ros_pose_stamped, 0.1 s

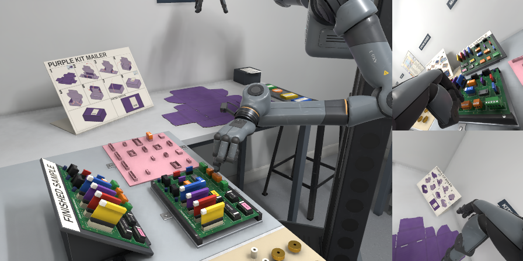R 508 -196 1239, 0 0 -100, 100 0 0, 96, tips 17 -13 122, 29 106 123, 6 107 125, -18 107 121. L 305 513 919, 12 39 -91, -22 -89 -41, 0, tips 23 -43 81, 23 -46 123, 6 -44 75, -13 -40 67. Base. Camera 159 1225 1342, 26 -88 -41, -96 -28 0
right_pose: {position: {x: 0.5078, y: -0.1961, z: 1.2390}, orientation: {x: -0.707, y: -0.707, z: 0.000, w: 0.000}}
right_gripper: {position: 0.0960}
right_thumb: {thumb_x: 0.0168, thumb_y: -0.0127, thumb_z: 0.1219}
right_index: {index_x: 0.0291, index_y: 0.1060, index_z: 0.1235}
right_middle: {middle_x: 0.0056, middle_y: 0.1070, middle_z: 0.1246}
right_ring: {ring_x: -0.0180, ring_y: 0.1068, ring_z: 0.1211}
left_pose: {position: {x: 0.3050, y: 0.5132, z: 0.9189}, orientation: {x: -0.970, y: 0.121, z: -0.036, w: 0.207}}
left_gripper: {position: 0.0000}
left_thumb: {thumb_x: 0.0232, thumb_y: -0.0433, thumb_z: 0.0807}
left_index: {index_x: 0.0234, index_y: -0.0462, index_z: 0.1235}
left_middle: {middle_x: 0.0056, middle_y: -0.0442, middle_z: 0.0748}
left_ring: {ring_x: -0.0131, ring_y: -0.0398, ring_z: 0.0668}
base: {forward: 0.0000, left: 0.0000, turn_left: 0.000}

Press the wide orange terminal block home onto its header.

right_pose: {position: {x: 0.5076, y: -0.1962, z: 1.2388}, orientation: {x: -0.707, y: -0.707, z: 0.000, w: 0.000}}
left_pose: {position: {x: 0.3050, y: 0.5131, z: 0.9188}, orientation: {x: -0.970, y: 0.121, z: -0.036, w: 0.207}}
left_thumb: {thumb_x: 0.0233, thumb_y: -0.0441, thumb_z: 0.0808}
left_index: {index_x: 0.0233, index_y: -0.0462, index_z: 0.1234}
left_middle: {middle_x: 0.0056, middle_y: -0.0442, middle_z: 0.0747}
left_ring: {ring_x: -0.0130, ring_y: -0.0398, ring_z: 0.0667}
